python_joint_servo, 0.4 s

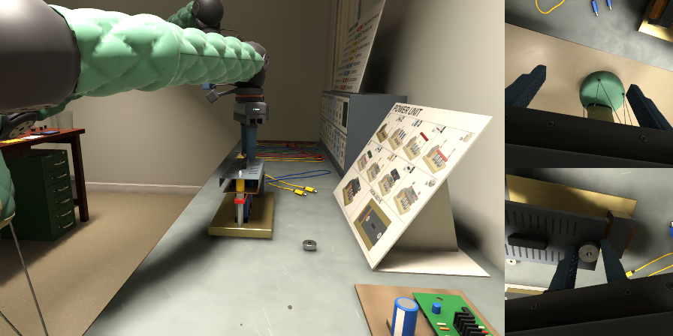R joints 103 18 -92 88 -78 92 -131, 801 79 949, -1 0 -100, -34 94 0, 32. L joints 133 56 -110 109 116 -97 51, 672 314 1104, 0 0 -100, 0 -100 0, 110. Torso joints 474. Camera 841 -711 1107, -4 97 -24, 100 4 1
right.servo_j([1.796, 0.321, -1.613, 1.534, -1.362, 1.604, -2.278])
right.gripper.move(0.032)
left.servo_j([2.314, 0.978, -1.924, 1.907, 2.030, -1.700, 0.886])
left.gripper.move(0.110)
torso.move(0.474)

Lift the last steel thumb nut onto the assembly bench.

right.servo_j([1.840, 0.319, -1.675, 1.534, -1.317, 1.558, -1.390])
left.servo_j([2.313, 0.979, -1.925, 1.908, 2.029, -1.699, 0.887])
torso.move(0.475)
